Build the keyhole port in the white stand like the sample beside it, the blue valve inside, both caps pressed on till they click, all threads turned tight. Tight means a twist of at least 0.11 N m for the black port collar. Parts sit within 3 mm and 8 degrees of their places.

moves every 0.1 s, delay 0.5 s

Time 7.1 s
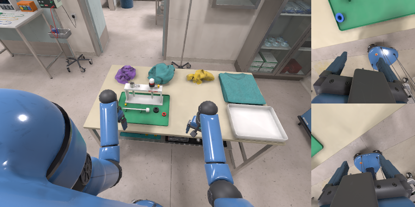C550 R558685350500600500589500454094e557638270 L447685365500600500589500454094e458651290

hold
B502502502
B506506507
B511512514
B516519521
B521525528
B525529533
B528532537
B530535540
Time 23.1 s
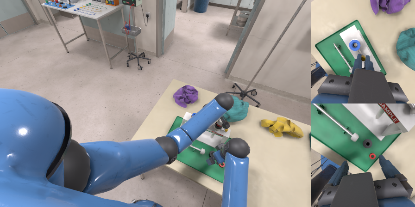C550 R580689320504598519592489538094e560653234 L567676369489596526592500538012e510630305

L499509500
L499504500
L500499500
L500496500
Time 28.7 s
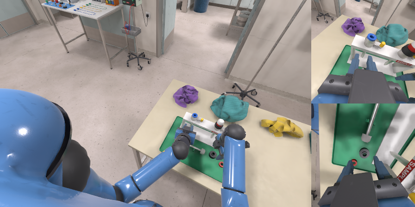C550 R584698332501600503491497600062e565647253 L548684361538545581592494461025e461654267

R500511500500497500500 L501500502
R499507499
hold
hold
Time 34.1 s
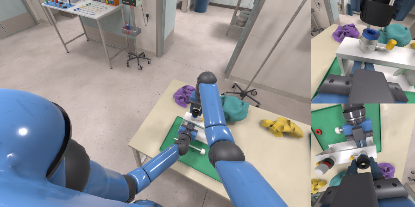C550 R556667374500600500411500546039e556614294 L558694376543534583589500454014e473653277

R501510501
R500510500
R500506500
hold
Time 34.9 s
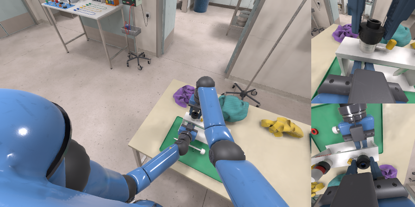C550 R557672374500600500411500546039e556613294 L558694376543534583589500454014e473653278

R500501500500552500500
R500501500500552500500
R500501500500552500500
R500501500500552500500
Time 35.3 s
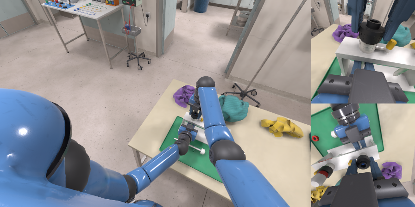C550 R557672374500600500431500572039e557613294 L558694376543535583589500454014e473653278

R500501500500552500500
R500501500500552500500
R500501500501552500500
R500501500501552500500
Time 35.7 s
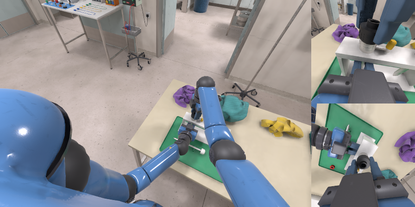C550 R557672374500600500502500600039e557613294 L558694376543535583589500454014e473653278

R500501500500553500500
R499501500500553500500
R500501500500552500500
R500501500500552500500
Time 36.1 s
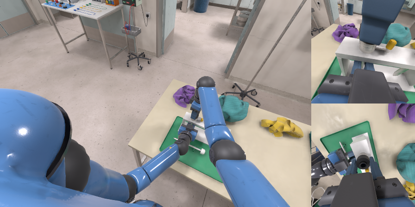C550 R557672374500600500572500569039e557613294 L558694376543535583589500454014e473653278

R500501500500552500500
R500501500500552499500
R500501500500552499500
R500501500500552500500
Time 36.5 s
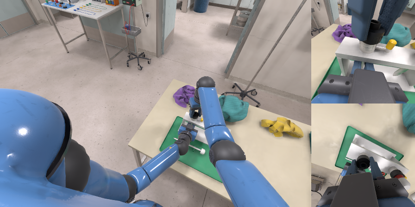C550 R557672374500600500600500497039e557613294 L558694376543535583589500454014e473653278

R500501500500553500500
R500501500500553500500
R500501500500552499500
R500501500500552500500
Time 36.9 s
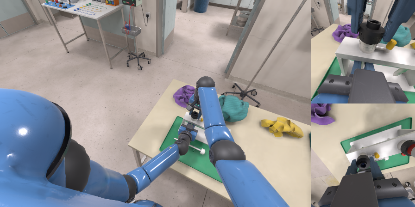C550 R557672374500600500569500427039e557613294 L558694376543535583589500454014e473653278

R500500500500552500500
R500500500500552500500
R500500500500552500500
R500500500500552500500
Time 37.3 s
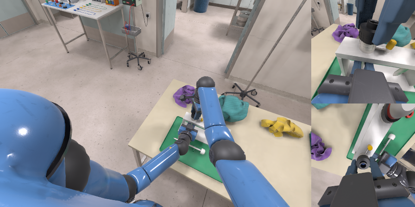C550 R557672374500600500496500400039e557613294 L558694376543535583589500454014e473653278

R500500500500548500500
R500500500500529500500
R500500499500510500500
hold
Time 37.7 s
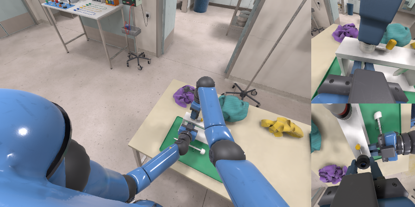C550 R557672374500600500426500433039e557613294 L558694376543535583589500454014e473653278

hold
R500500500500500500510
R500500500500500500509
hold
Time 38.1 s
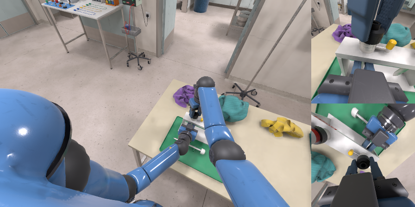C550 R557672374500600500404500473039e557613294 L558694376543535583589500454014e473653277

hold
hold
hold
R500499499500496500500
R500499499500478500500
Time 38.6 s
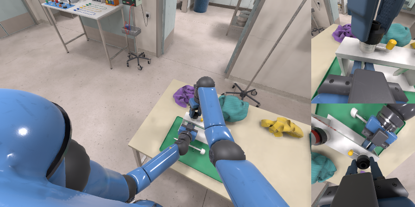C550 R557672374500600500404500473040e557613294 L558694376543535583589500454014e473653278

R500500499500459500500
R500500499500451500500
R500500500500450500500
R500500500500449500500
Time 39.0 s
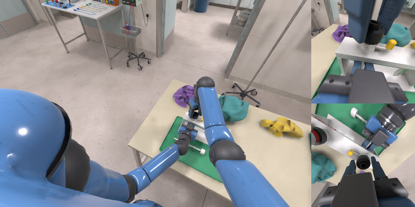C550 R557672374500600500404500470048e557613294 L558694376543534583589500454014e473653277

R500499500500449500500
R500499499500449500500
R500499499500449500500
R500500499500449500500
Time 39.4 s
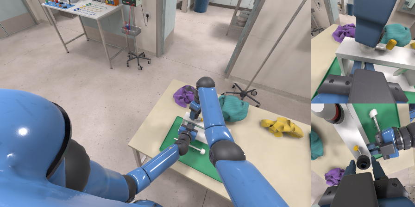C550 R557673374500600500445500417048e557613294 L558694376543534583589500454014e473653277

R499500500500449500500
R499500500500449500500
R500500500500449500500
R500500499500449500500
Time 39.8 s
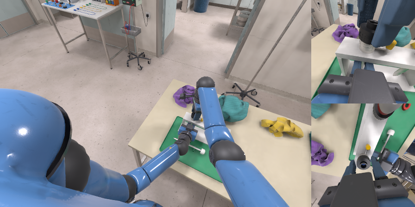C550 R557672374500600500520500402048e557613294 L558694376543534583589500454014e473653277

R500499499500449500500
R500499499499449500500
R500500500499449500500
R500500500500450500500
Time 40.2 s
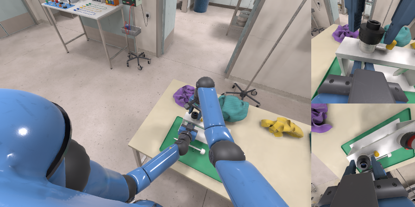C550 R557673374500600500583500445048e557613294 L558694376543534583589500454014e473653277

R500499500501450500500
R500499499500449500500
R500499499500449500500
R500500500500449500500
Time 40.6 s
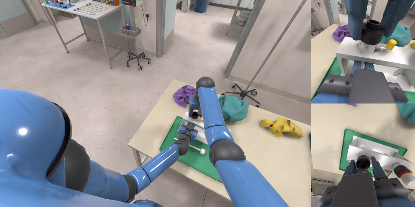C550 R557673374500600500596500529048e557613294 L558694376543534583589500454014e473653277

R500500500500449500500
R500499500500449500500
R500499499500449500500
R500499499500449500500
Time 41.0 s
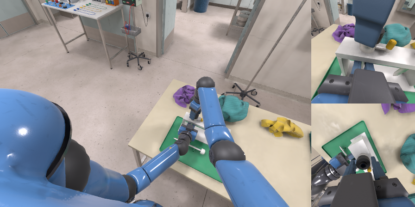C550 R557672374500600500556500583048e557613294 L558694376543534583589500454014e473653277

R500500500500453500500
R500500500500471500500
hold
hold
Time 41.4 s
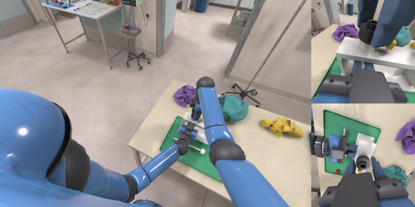C550 R557672374500600500481500598048e557613294 L558694376543534583589500454014e473653277

R499499499500500500500
hold
R500500500500500500460
R500500500500500500460
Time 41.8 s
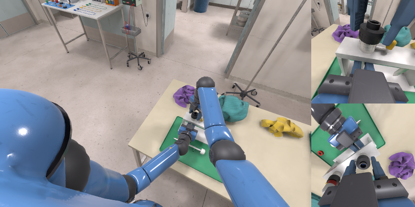C550 R557673374500600500440500580048e557613294 L558694376543534583589500454014e473653277

R500499500500500500460
hold
R500499500500500500490
R500499500500500500490
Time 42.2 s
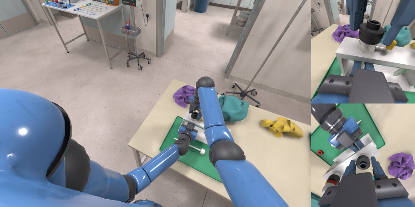C550 R557673374500600500440500580048e557613294 L558694376543534583589500454014e473653277

R500499500500504500490
R500500500500522500500
R500500500501541500500
R500499500501549500500
R500499499500551500500
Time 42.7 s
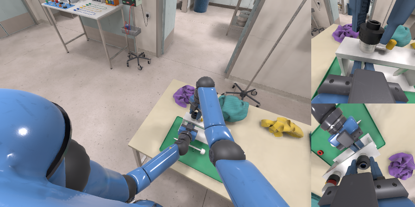C550 R557673374500600500440500580039e557613294 L558694376543535583589500454014e473653277

R500500500500551500500
R500500500500551500500
R500499500500552500500
R500499500500551499500
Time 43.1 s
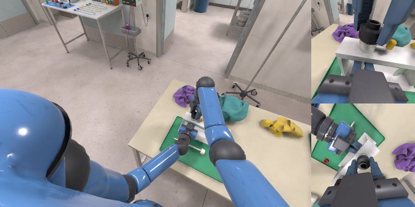C550 R557673374500600500478500598039e557613294 L558694376543534584589500454014e473653277

R500500500500551499500
R500500500500551500500
R500499500500551500500
R500499500500551499500
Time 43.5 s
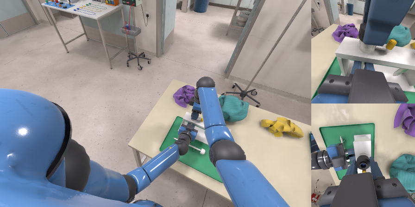C550 R557673374500600500554500584039e557613294 L558694376543535583589500454014e473653278

R500500500500552499500
R500500500500552500500
R500499499500551500500
R500499499500551499500
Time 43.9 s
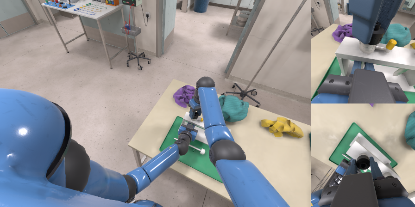C550 R557673374499600500598501522039e557613294 L558694376543535583589500454014e473653278

R500500500500551499500
R500500500500551500500
R500499500500551500500
R500499500500551500500
